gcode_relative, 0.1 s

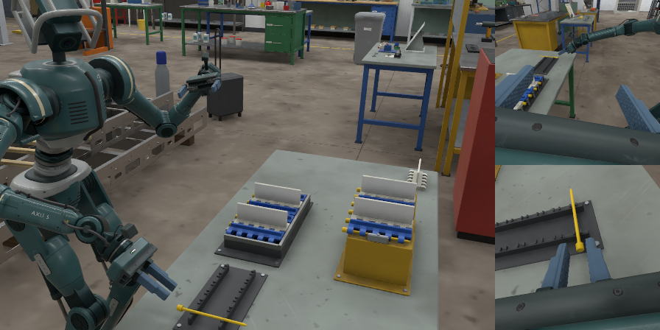R 637 -457 68, 85 0 -52, 0 -100 0, 23. L 374 248 319, 18 -98 -11, -96 -16 -22, 110. Base. Camera 1089 -1215 709, -31 87 -37, 94 35 2

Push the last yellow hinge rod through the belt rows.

T1 G91 G1 X1.4 Y-0.1 Z-4.0
